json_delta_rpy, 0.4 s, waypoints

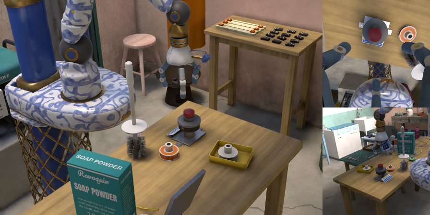R 408 115 1028, 0 1 -100, -37 -93 -1, 99, tips 0 -57 146, 50 29 146, -50 29 146. Base. Camera 1116 -973 1715, -51 70 -51, 82 57 -5

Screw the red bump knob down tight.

{"arm": {"position": {"x": -13.4, "y": -4.7, "z": 14.1}, "rotation": {"roll": -0.3, "pitch": 0.3, "yaw": 10.8}, "thumb": {"thumb_x": 0.0, "thumb_y": -0.4, "thumb_z": 0.0}, "index": {"index_x": 0.7, "index_y": 0.3, "index_z": -0.1}, "middle": {"middle_x": -0.6, "middle_y": 0.7, "middle_z": -0.2}}}
